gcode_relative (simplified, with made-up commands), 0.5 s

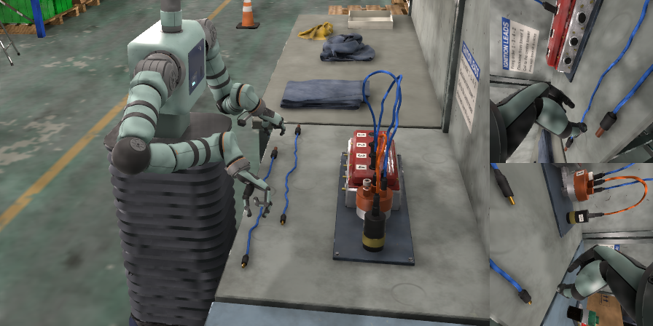R 333 -405 919, 2 -58 -81, 100 -2 3, 16, tips 13 20 104, 13 60 105, 6 36 62. L 303 156 905, 0 44 -90, -100 -3 -1, 21, tips 13 -16 104, 13 -63 105, 5 -37 62. Base. Camera 573 -1705 1729, -18 88 -45, 98 18 -4

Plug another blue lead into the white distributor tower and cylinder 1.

T1 G91 G1 X-23.2 Y-33.5 Z-50.9 A-3.7 B1.2 C1.4 S15.7
T2 G91 G1 X-6.6 Y-0.3 Z-31.9 A8.3 B1.2 C-0.4 S20.5
